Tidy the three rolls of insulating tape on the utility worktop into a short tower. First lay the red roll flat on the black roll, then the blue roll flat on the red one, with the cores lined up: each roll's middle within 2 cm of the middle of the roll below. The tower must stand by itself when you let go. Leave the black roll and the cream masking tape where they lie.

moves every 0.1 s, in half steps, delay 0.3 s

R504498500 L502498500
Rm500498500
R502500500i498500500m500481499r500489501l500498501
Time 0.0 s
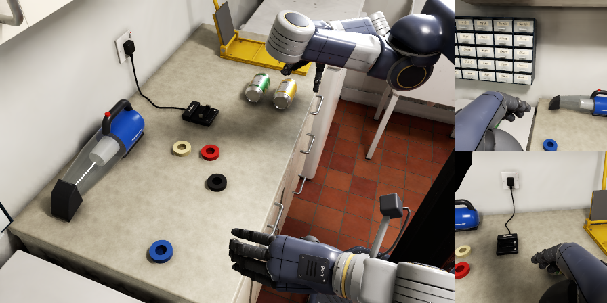C545 R548661486456581461431498573096t515488623i521606624m504606625r487607622l472604602e531608450 L513638336472569567595530509096t515512623i521394624m504394625r487393622l472396602e594673324

Ri496500500m500456485r500458494l502476507
Ri495500500m502445462r502437467l506446496
Rm502460457r503450448l507439468
Ri498500500m502483470l505462455
Rl501489465
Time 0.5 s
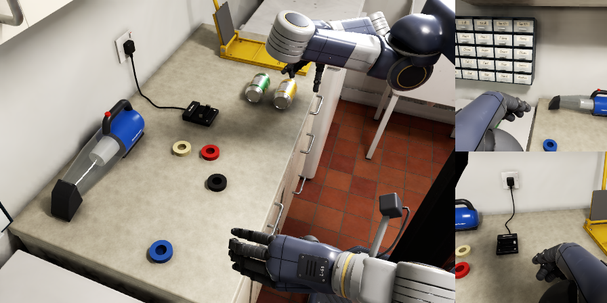C545 R548661486456581461431498573086t515488623i518605624m504571617r487576620l473588608e531608450 L512638336472569567595530509096t515512623i521394624m504394625r487393622l472396602e594673324

Rm500499494l500500486
Rt500501500i500499500m500500495r500501495l500502494
R490502495500502502500t500502501e507482469
R469508487498502504500t500518504i500483504m500500497r500500496l501501497e514464433
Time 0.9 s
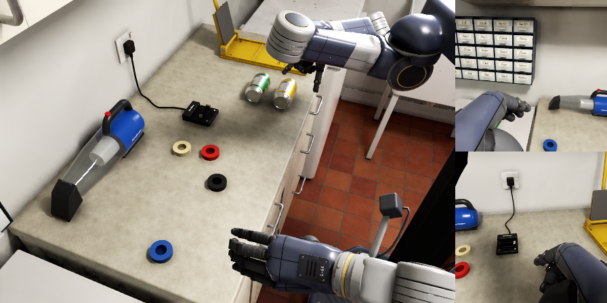C545 R548661486456581461431498573072t515488623i515605624m506544579r490539571l478538564e531608450 L513638336472569567595530509096t515512623i521394624m504394625r487393622l472396602e594673324

R446516477496504504500t500504501i500497501m500500499r500500499l500500499e524472394
R427524469496506504500e533502365
R415530464497506506500m500500501
R409534463497506506500
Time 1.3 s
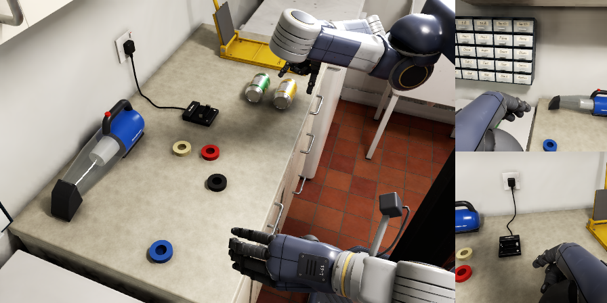C545 R543663484454579460432498573058t515497625i515596626m506544574r490540566l479539559e532604444 L513638336472569567595530509096t515512623i521394624m504394625r487393622l472396602e594673324

R411540463495508506500e553508403
R413546464495508506500t500499500e547510424
R415552466495508506500e536518441
R417558466495508506500e526528456
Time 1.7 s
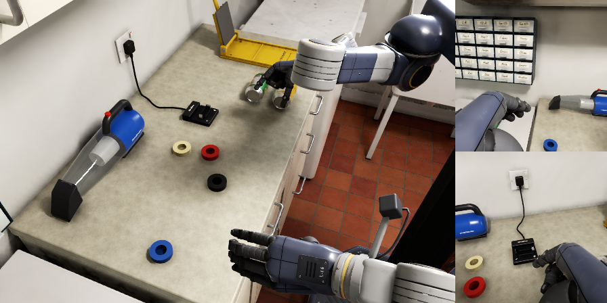C545 R524670476450576459435498576064t515493624i515601625m506544574r490540566l478539559e541605417 L512638336472569567595530509096t515512623i521394624m504394625r487393622l472396602e594673324

R421564466497506506500e517538465
R425568467497506506500e510544475
R433568470495508506500e506546482
R444566475495508506500e503550486
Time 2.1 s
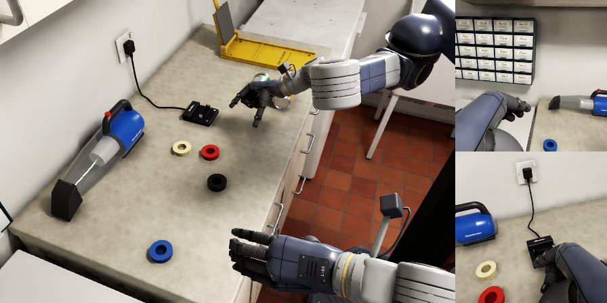C545 R505682468445572459439498579065t515492624i515601625m506544574r490540566l478539559e548609405 L513638336472569567595530509096t515512623i521394624m504394625r487393622l472396602e594673324

R458554482497506506500e501542490
R471540487497504506500e498530496
R485524493e500520496
R496510498500502500500
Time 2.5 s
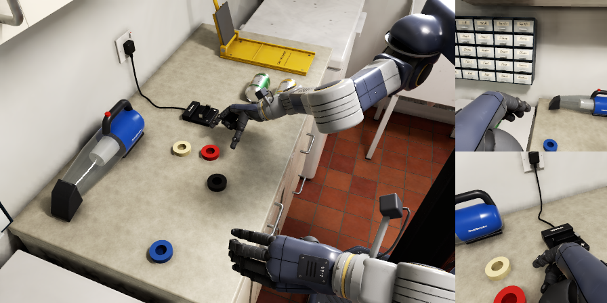C545 R491696462440569459443499582065t515492624i515601625m506544574r490540566l478539559e549619401 L513638336472569567595530509096t515512623i521394624m504394625r487393622l472396602e594673324

hold
hold
hold
hold
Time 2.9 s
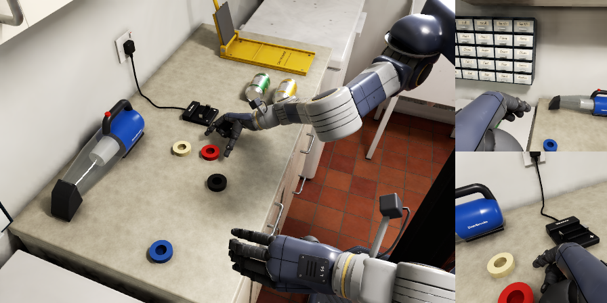C545 R487701460438567459444499583065t515492624i515601625m506544574r490540566l478539559e549624400 L513638336472569567595530509096t515512623i521394624m504394625r487393622l472396602e594673324

hold
R504498502
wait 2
R500500500t500501500i500499500
R489510493t500509500i500490500
R479520486t500512500i500487500
